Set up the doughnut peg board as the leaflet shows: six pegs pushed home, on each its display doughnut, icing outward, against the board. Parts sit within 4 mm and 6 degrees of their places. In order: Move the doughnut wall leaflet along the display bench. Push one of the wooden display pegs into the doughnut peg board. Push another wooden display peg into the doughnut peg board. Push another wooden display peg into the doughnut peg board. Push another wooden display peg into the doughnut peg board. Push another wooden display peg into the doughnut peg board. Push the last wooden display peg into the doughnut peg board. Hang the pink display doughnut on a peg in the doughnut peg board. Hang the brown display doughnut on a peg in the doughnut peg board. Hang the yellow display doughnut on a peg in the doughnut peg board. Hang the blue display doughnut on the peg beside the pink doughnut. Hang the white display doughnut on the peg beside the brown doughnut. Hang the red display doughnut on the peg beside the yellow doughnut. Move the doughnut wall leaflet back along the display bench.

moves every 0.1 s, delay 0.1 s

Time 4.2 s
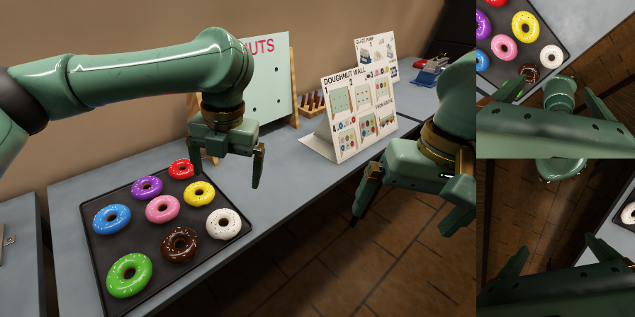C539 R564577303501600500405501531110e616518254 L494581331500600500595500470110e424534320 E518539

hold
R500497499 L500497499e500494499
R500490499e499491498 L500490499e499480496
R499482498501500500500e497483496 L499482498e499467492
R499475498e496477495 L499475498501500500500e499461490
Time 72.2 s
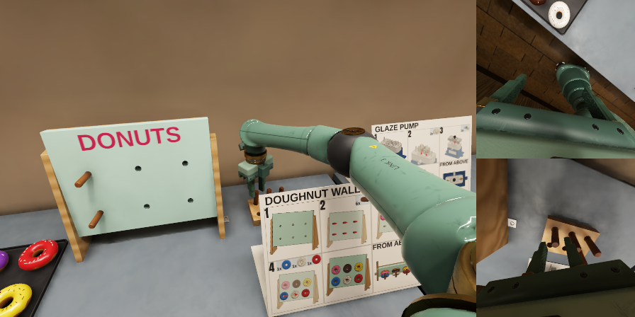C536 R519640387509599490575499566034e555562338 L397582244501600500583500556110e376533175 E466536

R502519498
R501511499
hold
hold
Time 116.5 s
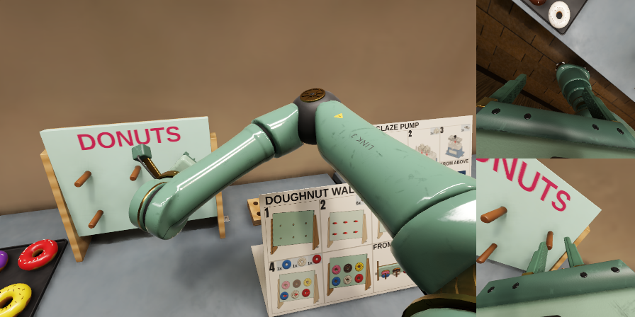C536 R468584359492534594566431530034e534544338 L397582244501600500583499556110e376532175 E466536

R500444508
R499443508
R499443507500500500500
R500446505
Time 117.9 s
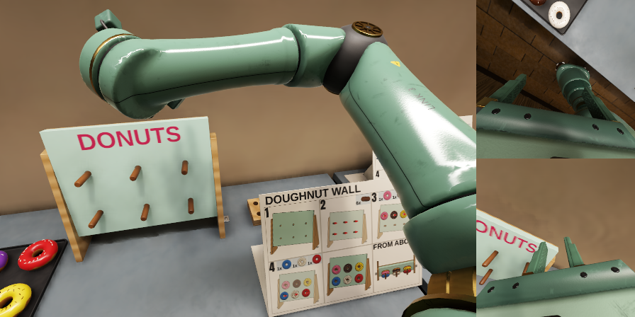C536 R468539364492534594566431531034e541521335 L397581244501600500583500556110e375532176 E466536

B504522467
B506531454
B509538444
B511544434
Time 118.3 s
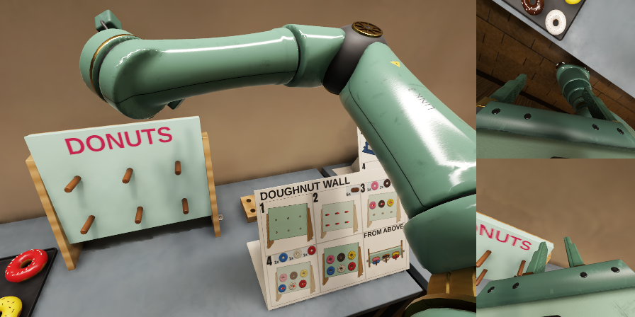C536 R468539364492534594566431531034e541521334 L397581244501600500583500556110e373532178 E466536

B512548427
R499500500 B512550425
B512551424
B512550425
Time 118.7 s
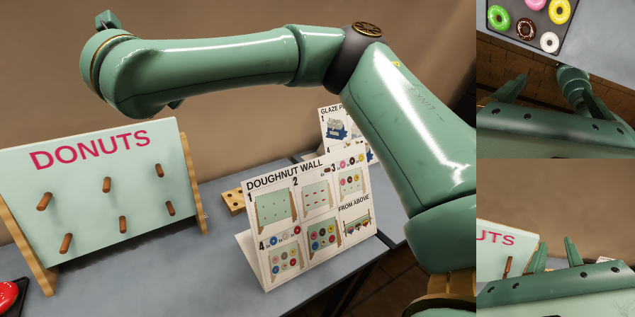C536 R468539364492534594566431531034e541521336 L397582244501600500583500556110e376532175 E466536

B512546431
B510542438
B508535448
B506527460
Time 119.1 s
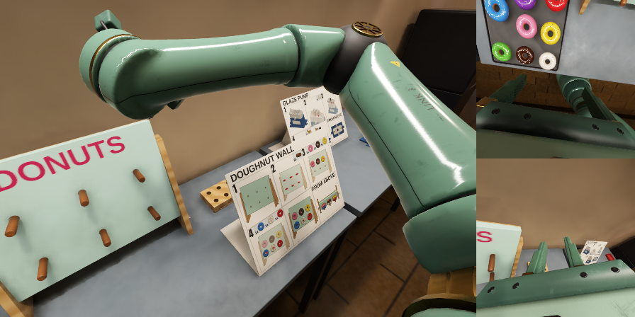C536 R468539364492534594566431531034e541521335 L397582244501600500583499556110e376532175 E466536

B504518473
B502509487
hold
hold
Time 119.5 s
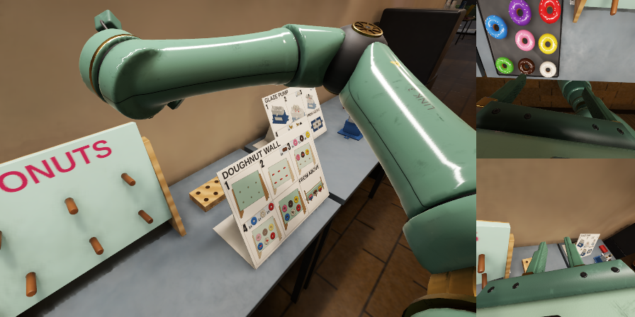C536 R468539364492534594566431531034e541521336 L397582244501600500583499556110e377532175 E466536

hold
hold
hold
hold
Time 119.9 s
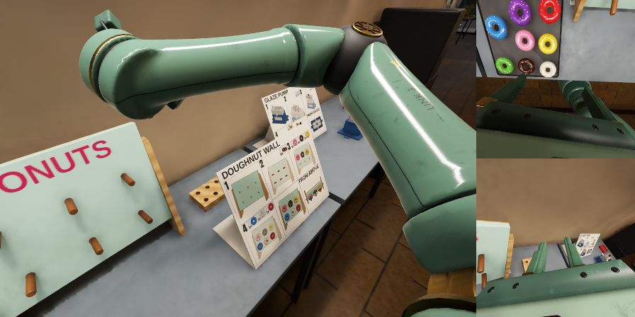C536 R468539364492534594566431531034e541521336 L397582244501600500583499556110e376532175 E466536

hold
E504500
E522502
E551506
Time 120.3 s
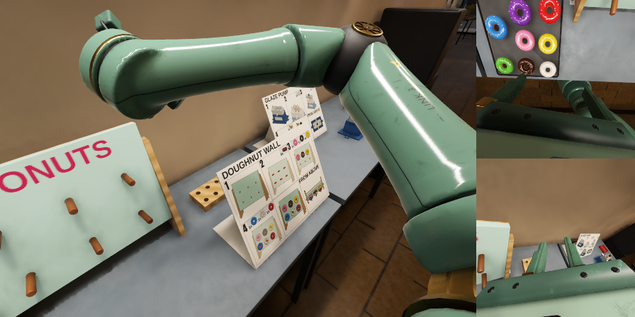C536 R469539364493534594566431530034e542521335 L397581245501600500583499556110e376532176 E467536

E585510
E615513
E637516
E648517
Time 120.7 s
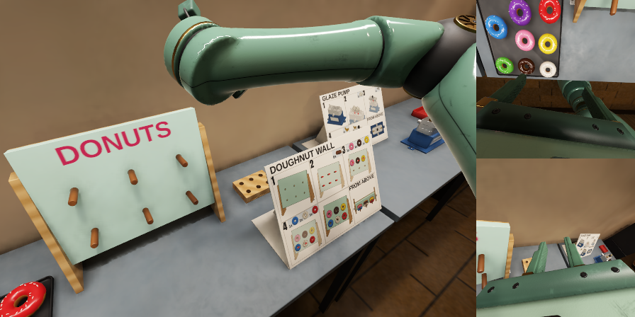C538 R509539368520534592572431510034e570520319 L406581274501600500596500530110e366532215 E483538

E648517
E636516
E611513
E578509
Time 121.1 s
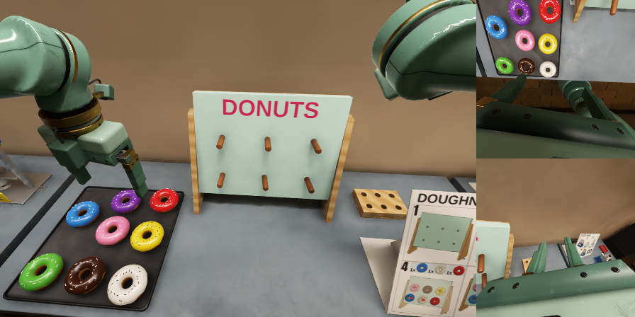C542 R589537338570534563564431466034e610518262 L451579321500600499595500468110e383530297 E519542

hold
hold
hold
hold
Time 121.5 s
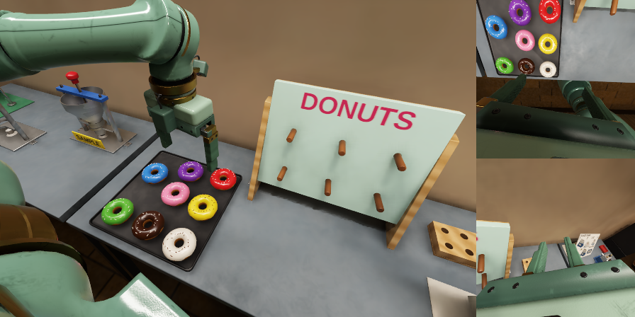C544 R615536311584534543553431450034e615518232 L477579332500600499583499444110e405530325 E534544

hold
hold
hold
L494511507500496500494
L489524514500493500500
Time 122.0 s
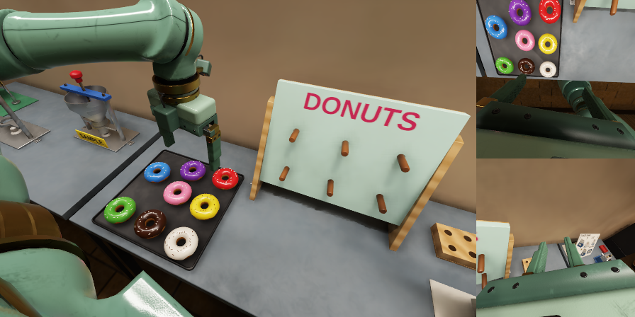C544 R615536310584534542553431450034e615518232 L477579332500600499583500444110e406530326 E535544

L483535521500490500500
L480541525500488500500
L478544527501486500500
L478544526501486500500
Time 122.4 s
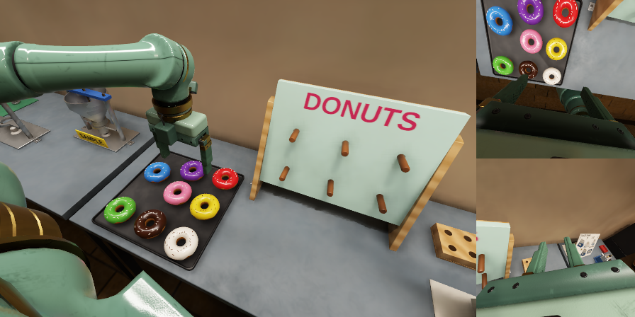C544 R615536310584534542553431450034e615518232 L470595342500600498591500458104e401536324 E535544

L478543526501487500500
L478543526501487500500
L478544526501487499500
L478544526501487499500
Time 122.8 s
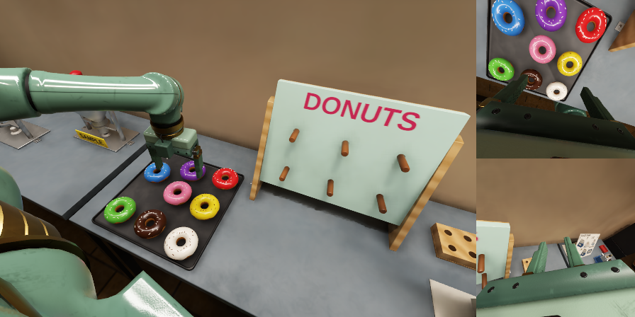C544 R615536310584534542553431450034e615518232 L459616354500600499598500479104e398543321 E535544

L480541523501488500500
L484538520502490500500
L490530512502493500500
L495521506e506501505
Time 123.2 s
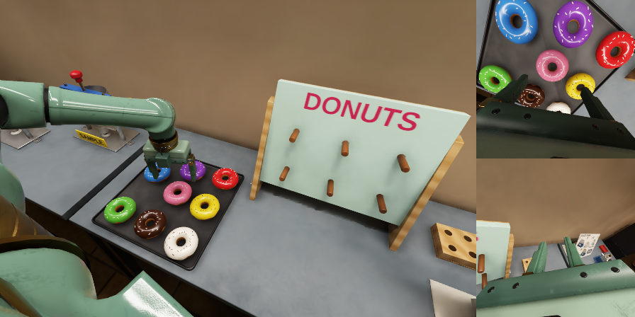C544 R615536310584534542553431450034e615518232 L452631362499600499600500493104e400545323 E535544

L498511502
L500504501
hold
hold
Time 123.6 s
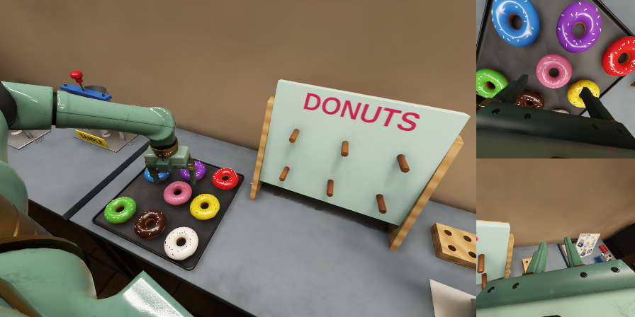C544 R615537310584534542553431450034e615518232 L452636363500600500600500494104e402546324 E535544

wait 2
L498508502
L496517504500499499500
L497521504
L498521502
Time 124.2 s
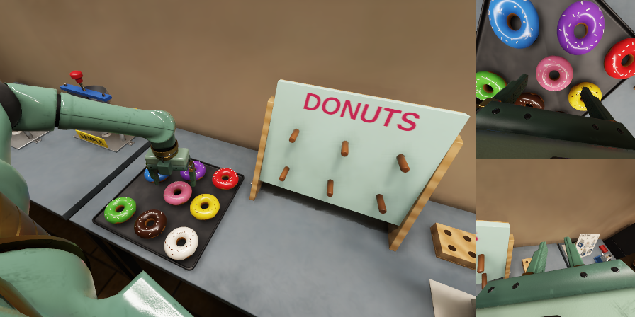C544 R615537310584534542553431450034e615518232 L451641364500600500600500495104e404547326 E535544

L499521501500500500500
L500521500
L500520499
L500518499
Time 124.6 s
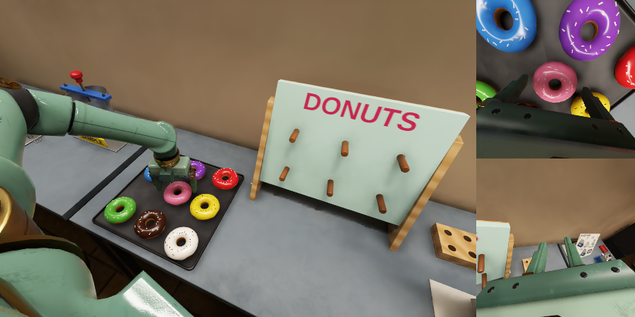C544 R615537310584534542553431450034e615518232 L451650364500600500600500495104e408550328 E535544

L500510500
L500503500
hold
L499499499500500500479
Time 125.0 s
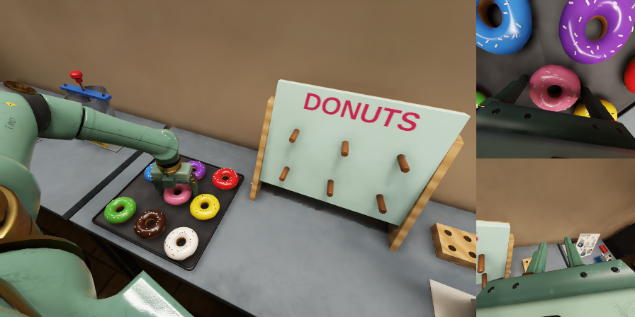C544 R615537310584534542553431450034e615518232 L451654365500600500600500495104e409552329 E535544

hold
hold
hold
L500498500500500500493
L501489500500500500504
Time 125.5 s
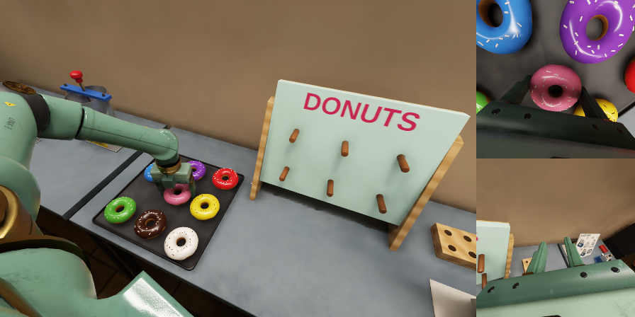C544 R615537310584534542553431450034e615518232 L450654364500600500600500495089e409551329 E535544

L503478500501501500500
L511470499505503500500
L520466497510505500500
L528467496514507501500e496490498
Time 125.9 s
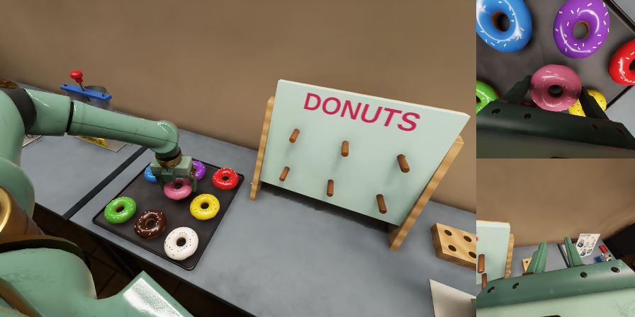C544 R615537310584534542553431450034e615518232 L454644364500600505600500492089e406549327 E535544

L533471496516509501500e501490502
L536475497516510500500
L536476497517510500500
L535478496517509500500
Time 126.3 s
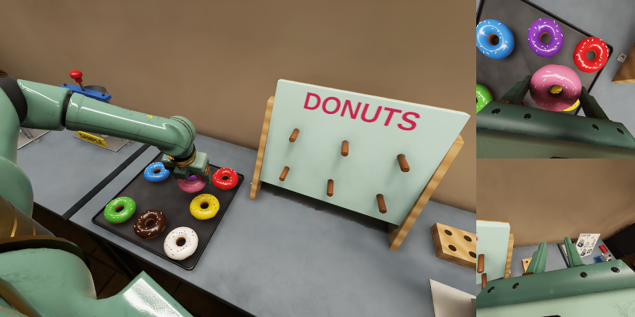C544 R615536310584534542553431450034e615518232 L468632363502596528598504479089e406545327 E535544

L535479496517509500500
L535480496517509500500
L534480495517510500500
L534479494517510501500
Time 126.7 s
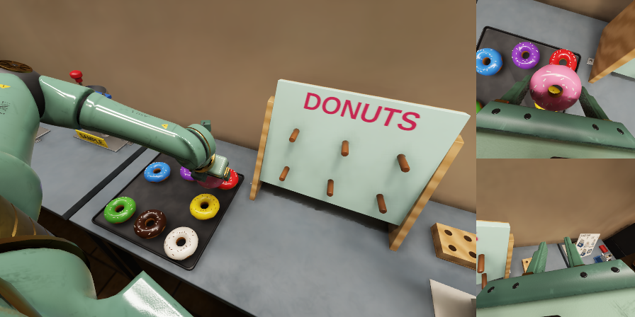C544 R615536310584534542553431450034e615518232 L482623362506586550594511469089e413545332 E535544

L534477494517509501500
L534476493517509500500e530499512
L534476492517510500500e531498511
L533474491517510500500
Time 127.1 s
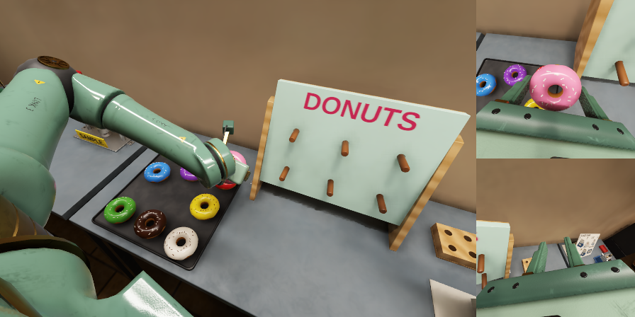C544 R615536310584534542553431450034e615518232 L497614359514571569589521460089e424545337 E535544

L533473490517509500500
L534472489518509500500
L535472490517509501500e536500506
L536471490517509501500e535498505
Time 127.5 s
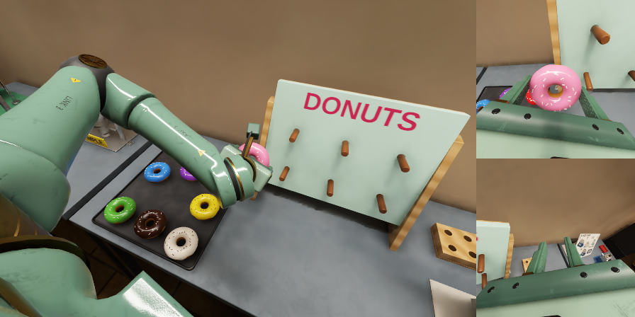C544 R615536310584534542553431450034e615518232 L514601354525550583582535454089e442545341 E535544

L535470491517509500500e534498502
L533473494516508500500
L530478498513507500500
L523486504509506500500
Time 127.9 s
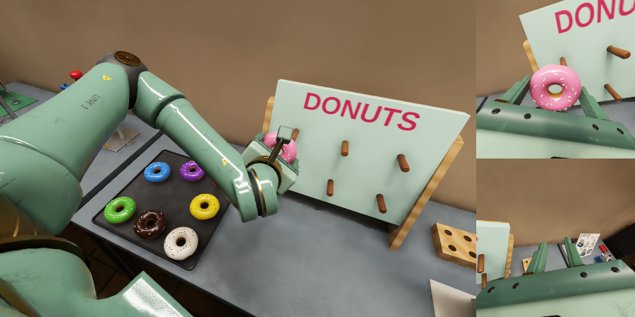C544 R615536310584534542553431450034e615518232 L526591352534532588577545454089e452545342 E535544

L516493508506504500500
L508497506
L502499502
hold
